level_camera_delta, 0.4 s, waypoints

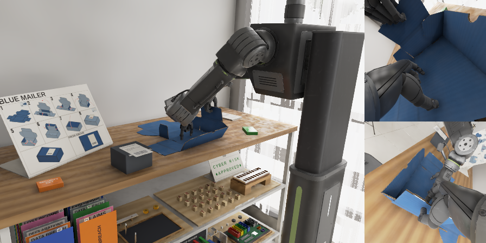R 158 369 1474, 21 96 17, -77 27 -58, 2, tips 13 26 90, 17 43 87, 5 40 53, -9 37 46, -18 36 42. L 32 474 1407, -1 100 1, -56 0 -83, 47, tips 12 1 104, 12 -81 105, 5 -37 63, -8 -34 55, -17 -33 50. Base. Camera 487, 1 27 96, 100 -2 0

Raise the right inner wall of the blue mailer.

R485504491502503496498t502502501i499509505m499497514r500497512l501497508 L499514498500500499485t500490500i502511501m500500500r500500500l499500500 B500500500
